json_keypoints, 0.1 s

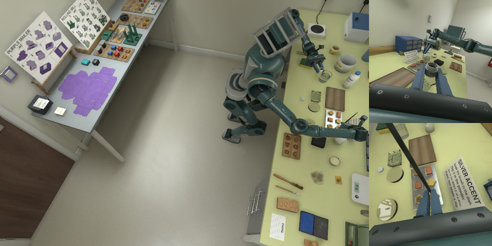R 596 -246 898, 0 69 -72, 100 -1 0, 5. L 401 85 975, 43 -90 -6, -90 -43 0, 24. Base. Camera -57 -1132 2184, -22 42 -88, 94 32 -8
{"right": {"points": [595.9, -329.2, 984.4, 584.1, -245.8, 898.0, 608.8, -246.0, 898.0]}, "left": {"points": [349.6, 193.6, 982.3, 381.0, 75.9, 975.3, 421.1, 94.9, 975.3]}, "base": [0.0, 0.0, 0.000]}

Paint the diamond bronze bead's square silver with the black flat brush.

{"right": {"points": [594.5, -325.9, 988.4, 584.8, -242.5, 902.0, 605.2, -242.7, 902.0]}, "left": {"points": [349.5, 193.4, 982.1, 391.9, 80.9, 975.2, 410.1, 89.6, 975.2]}, "base": [0.1, 0.2, 0.000]}
